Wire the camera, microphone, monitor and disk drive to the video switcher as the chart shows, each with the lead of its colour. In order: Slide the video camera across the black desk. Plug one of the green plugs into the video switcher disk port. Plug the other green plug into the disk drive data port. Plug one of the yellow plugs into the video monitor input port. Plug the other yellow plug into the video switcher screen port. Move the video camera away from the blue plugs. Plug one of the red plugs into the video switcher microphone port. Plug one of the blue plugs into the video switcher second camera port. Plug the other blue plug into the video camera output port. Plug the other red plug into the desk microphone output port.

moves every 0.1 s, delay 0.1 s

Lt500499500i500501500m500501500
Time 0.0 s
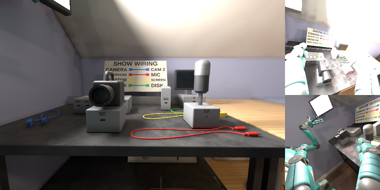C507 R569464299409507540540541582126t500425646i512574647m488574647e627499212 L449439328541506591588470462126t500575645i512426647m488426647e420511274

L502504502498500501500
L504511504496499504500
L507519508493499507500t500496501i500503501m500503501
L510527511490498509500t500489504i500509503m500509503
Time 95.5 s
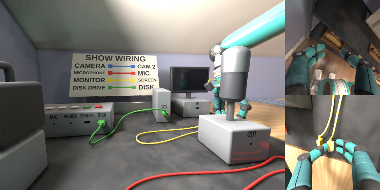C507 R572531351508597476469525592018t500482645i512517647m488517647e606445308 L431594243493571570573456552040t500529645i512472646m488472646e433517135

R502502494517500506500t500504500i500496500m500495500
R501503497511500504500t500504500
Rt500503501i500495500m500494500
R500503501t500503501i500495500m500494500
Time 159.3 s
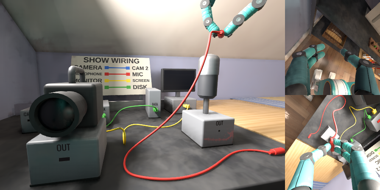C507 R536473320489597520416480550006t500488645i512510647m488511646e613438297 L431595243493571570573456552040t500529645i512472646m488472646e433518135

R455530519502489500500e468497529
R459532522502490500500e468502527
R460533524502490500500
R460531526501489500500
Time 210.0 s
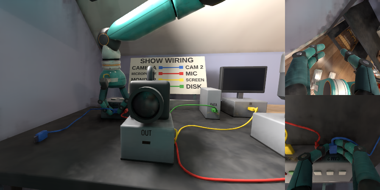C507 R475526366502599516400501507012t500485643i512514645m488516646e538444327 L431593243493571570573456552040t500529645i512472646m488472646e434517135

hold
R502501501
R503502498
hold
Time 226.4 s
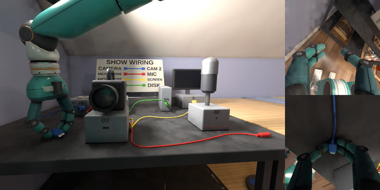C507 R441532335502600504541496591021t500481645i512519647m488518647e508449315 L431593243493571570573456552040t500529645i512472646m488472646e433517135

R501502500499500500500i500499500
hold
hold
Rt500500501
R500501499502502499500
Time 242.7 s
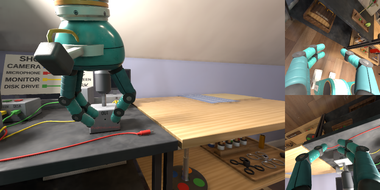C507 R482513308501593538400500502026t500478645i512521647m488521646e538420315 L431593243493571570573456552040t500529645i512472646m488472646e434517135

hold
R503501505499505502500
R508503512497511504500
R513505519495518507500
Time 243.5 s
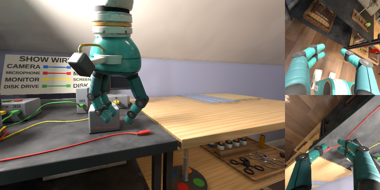C507 R489516317499595530407488536026t500478645i512521647m488521646e552425320 L431593243493571570573456552040t500529645i512472646m488472646e433517135

R517507527493526505500
R517507528491526503500
R515507527490525501500
R512507525490522500500
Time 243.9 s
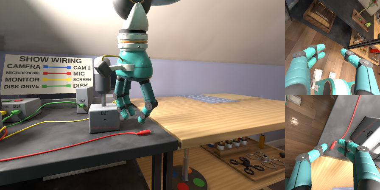C507 R496519328502598519429488569026t500478645i512521647m488521646e562429322 L431593243493571570573456552040t500529645i512472646m488472646e433517135

R509506522491519500500
R505504516494513500500
R503503510496508500500
R501502504498504500500
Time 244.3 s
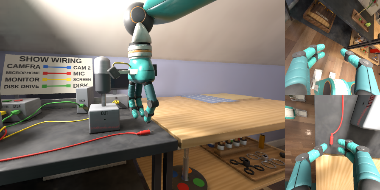C507 R500522337506600505451498587026t500478645i512521647m488521646e565434324 L431593243493571570573456552040t500529645i512472646m488472646e433517135

hold
hold
R501508497499503503500e501501500
R502516495498506505500t500505499i500497499m500497499
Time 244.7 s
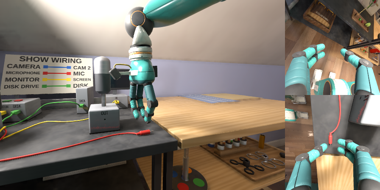C507 R500522338506600503454500589026t500478645i512521647m488521646e565435324 L431593243493571570573456552040t500529645i512472646m488472646e433517135

R502518496498506504500t500502500i500498500m500498500
R501517498499503503500t500507498i500494499m500495499
R500513499t500499501i500500501m500500501
R501509499
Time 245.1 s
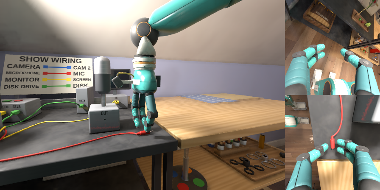C507 R501529337500600500461500592020t500481645i512518646m488518646e566437325 L431593243493571570573456552040t500529645i512472646m488472646e433517135

R500505500t500497501
Ri500501500
hold
hold
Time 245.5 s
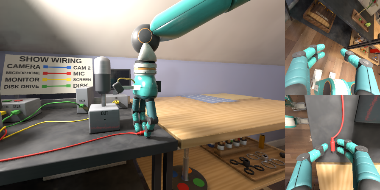C507 R501532337500600501461499592022t500480645i512519647m488519647e566439325 L431593243493571570573456552040t500529645i512472646m488472646e433517135

R500501500
R501502500
R501502500
R501503500
Rt500504500i500495500m500495500
R501502501
Ri500495500m500495500
R501502501500501500500t500504500i500495500m500494500
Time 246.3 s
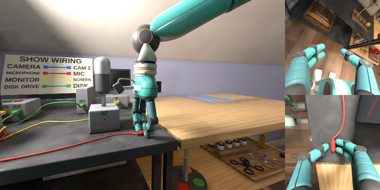C507 R501532337500600500461500592015t500483645i512515647m488515647e566439325 L431593243493571570573456552040t500529645i512472646m488472646e433517135

Rt500504500i500495500m500495500
Rt500504500i500495500m500494500
Rt500504501i500494500m500494500
Rt500501499i500498499m500498499
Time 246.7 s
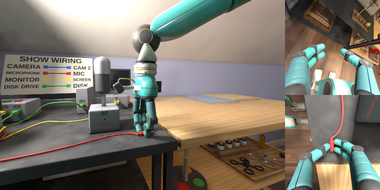C507 R501532337500600500461500592008t500485646i512511647m488510647e567439325 L431593243493571570573456552040t500529645i512472646m488472646e433517135

Rt500505498i500497498m500497498
Rt500508496i500494497m500494497
Rm500494497
R500500500t500509497
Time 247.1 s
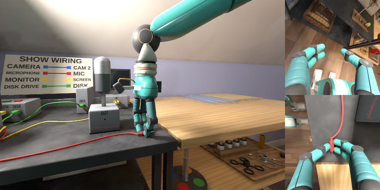C507 R501532337500600500461500592007t500486645i512510647m488510647e567439325 L431593243493571570573456552040t500529645i512472646m488472646e433517135

R500497500
R500493500m500494498
R500490500t500508497
R500489500
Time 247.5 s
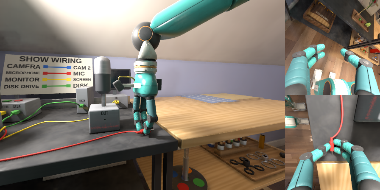C507 R501530337500600500461500592006t500487645i512510647m488510647e567438325 L431593243493571570573456552040t500529645i512472646m488472646e433517135

R500488500
R500488500
R500489500
R500493500
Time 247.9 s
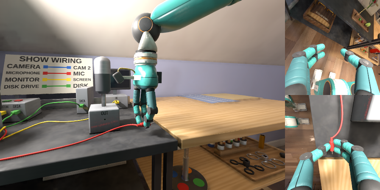C507 R501525337500600500461500592006t500487645i512510647m488510647e568437324 L431593243493571570573456552040t500529645i512472646m488472646e433517135

R500497500
hold
hold
hold
R498499497500494500500
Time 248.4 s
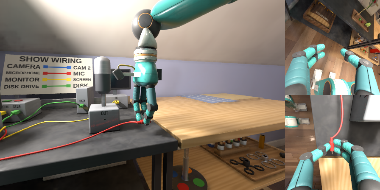C507 R501524337500600500461500592006t500487645i512510647m488510647e569436324 L431593243493571570573456552040t500529645i512472646m488472646e433517135

R495498495500488500500
R491497492501481500500e493497500
R488496490501475500500e491496500
R487495489501473500500
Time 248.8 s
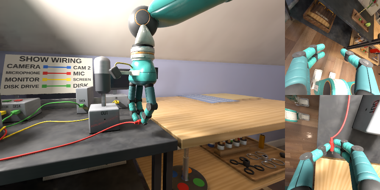C507 R499523334500600501443499582006t500487645i512510647m488510647e567435324 L431593243493571570573456552040t500529645i512472646m488472646e433517135

R487495490501473500500
R487497491501473500500
R485498492500473500500
R484499494500473500500
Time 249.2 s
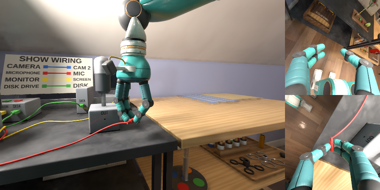C507 R493521330499600502415498552006t500487645i512510647m488510647e564435324 L431593243493571570573456552040t500529645i512472646m488472646e433517135

R483499496500473500500e485501502
R483500497500473499500
R482501498500473499500
R482503500500473499500
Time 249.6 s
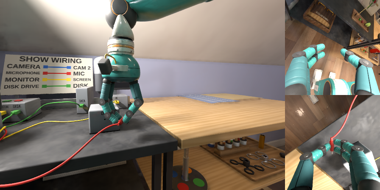C507 R486521328499600501401499515006t500487645i512510647m488510647e557437326 L431593243493571570573456552040t500529645i512472646m488472646e433517135

R483504501500474499500
R484504502500476499500e484506502
R486504503499479499500e485505501
R490503503499485500500
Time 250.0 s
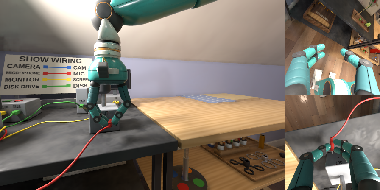C507 R478522329500600500403500478006t500487645i512510647m488510647e550440327 L431593243493571570573456552040t500529645i512472646m488472646e433517135

R494502502500491500500
hold
hold
R500500500500500500500
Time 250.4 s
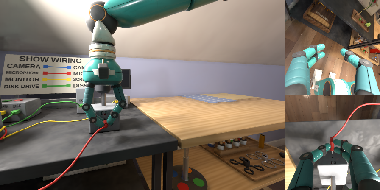C507 R476523330500600499406500466006t500487645i512510647m488510647e547441327 L431593243493571570573456552040t500529645i512472646m488472646e433517135

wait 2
R499501503
R498501505
R498500506
R498500505
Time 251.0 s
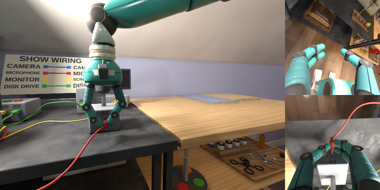C507 R476523331500600499406500466006t500487645i512510647m488510647e546442327 L431593243493571570573456552040t500529645i512472646m488472646e433517135

hold
hold
hold
R500500501
R500500502
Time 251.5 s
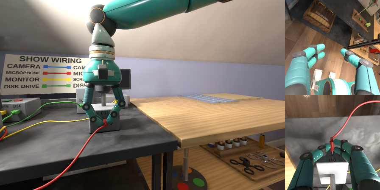C507 R475523332500600499406500466006t500487645i512510647m488510647e546442327 L431593243493571570573456552040t500529645i512472646m488472646e433517135

R500501503
R499501504
R499500505
R498499505
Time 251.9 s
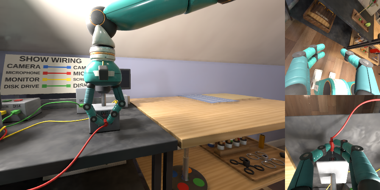C507 R475523333500600499406500466006t500487645i512510647m488510647e546443327 L431593243493571570573456552040t500529645i512472646m488472646e433517135

R498500504
R499500504
hold
hold
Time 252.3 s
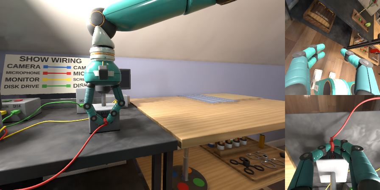C507 R474523335500600499406500466006t500487645i512510647m488510647e545443328 L431593243493571570573456552040t500529645i512472646m488472646e433517135

hold
Rt500506498i500495498m500495498
Rt500502499i500498499m500498499
Rt500499500i500501500m500501500
Rt500498500i500502500m500502500
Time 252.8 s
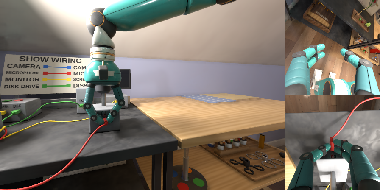C507 R474523335500600499406500466007t500486645i512510647m488511647e545443328 L431593243493571570573456552040t500529645i512472646m488472646e433517135

Rt500497500i500504500m500503500
Rt500496500i500505500m500504500
Ri500506500m500506500
Ri500504500
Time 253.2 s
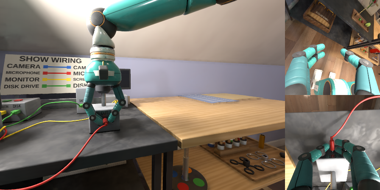C507 R474523335500600499406500466014t500483645i512514647m488514647e545443328 L431593243493571570573456552040t500529645i512472646m488472646e433517135

Rm500503500
hold
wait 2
R500501499503499501500
R501502498506499502500
